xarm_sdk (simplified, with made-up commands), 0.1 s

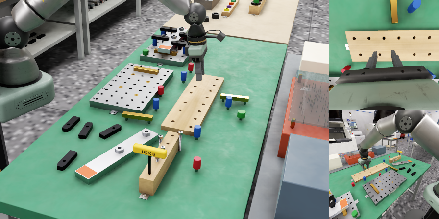R 485 -473 896, 6 -14 -99, -91 -41 0, 40. Base. Camera -693 -1235 1547, 68 53 -50, 63 -78 3
arm.set_servo_cartesian([484.9, -472.9, 895.9, 179.8, -8.9, -65.7])
arm.set_gripper_position(308)
base.move(0.0, 0.0, 0.0)

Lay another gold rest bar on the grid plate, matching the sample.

arm.set_servo_cartesian([493.3, -529.3, 897.0, 180.1, -9.8, -64.4])
base.move(-0.2, 0.0, 0.0)
